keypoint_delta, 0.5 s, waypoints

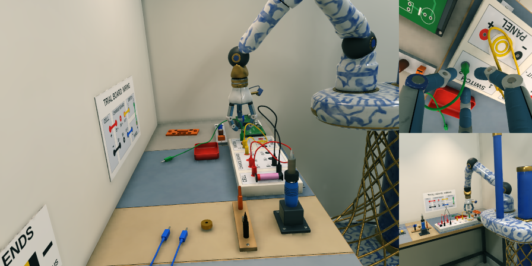R 129 343 1096, 0 100 0, -2 0 -100, 31, tips 0 -23 147, 21 12 147, -20 12 146. Base. Camera 1234, -3 31 95, 100 8 0

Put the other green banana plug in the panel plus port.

R462420496490502475457492491t500500500i499500500m500501500 B500500500
